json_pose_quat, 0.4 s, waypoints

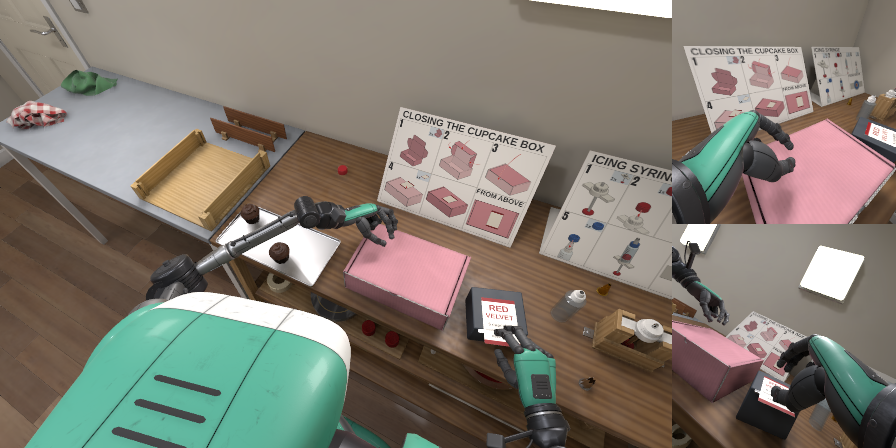R 402 -282 139, 61 46 -65, 64 20 74, 30, tips 15 25 124, 23 69 125, 6 69 125, -10 40 66, -21 39 60. L 547 39 143, -3 -67 -74, -96 23 -17, 24, tips 15 -32 125, 23 -57 125, 6 -86 125, -10 -40 66, -21 -39 59. Base. Camera 32 -150 913, 51 33 -79, 47 -88 -7
{"right": {"position": [0.402, -0.282, 0.139], "rotation": [0.146, 0.493, 0.762, 0.393], "gripper": 0.030, "thumb": [0.015, 0.025, 0.124], "index": [0.023, 0.069, 0.125], "middle": [0.006, 0.069, 0.125], "ring": [-0.010, 0.040, 0.066], "little": [-0.021, 0.039, 0.060]}, "left": {"position": [0.547, 0.039, 0.143], "rotation": [0.228, 0.553, -0.751, 0.280], "gripper": 0.024, "thumb": [0.015, -0.032, 0.125], "index": [0.023, -0.057, 0.125], "middle": [0.006, -0.086, 0.125], "ring": [-0.010, -0.040, 0.066], "little": [-0.021, -0.039, 0.059]}, "base": [0.000, 0.000, 0.000]}

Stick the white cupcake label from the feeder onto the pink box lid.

{"right": {"position": [0.387, -0.307, 0.104], "rotation": [0.237, 0.467, 0.721, 0.453], "gripper": 0.029, "thumb": [0.015, 0.023, 0.125], "index": [0.024, 0.070, 0.126], "little": [-0.021, 0.038, 0.060]}, "left": {"position": [0.558, 0.033, 0.146], "rotation": [0.249, 0.549, -0.751, 0.270], "gripper": 0.014, "thumb": [0.016, -0.044, 0.121], "index": [0.022, -0.052, 0.123], "middle": [0.006, -0.080, 0.124], "ring": [-0.010, -0.040, 0.065], "little": [-0.021, -0.039, 0.058]}, "base": [0.000, 0.000, 0.001]}
